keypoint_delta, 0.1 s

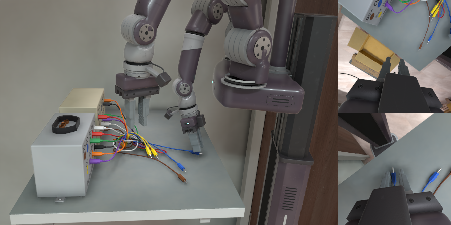R 122 489 991, 29 95 -10, -33 0 -94, 25. L -71 287 713, -3 100 5, 83 -1 56, 25. Base. Camera 524, 1 34 94, 100 -4 0

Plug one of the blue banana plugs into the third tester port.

R484489506505500516494500484 L500500500 B500500500
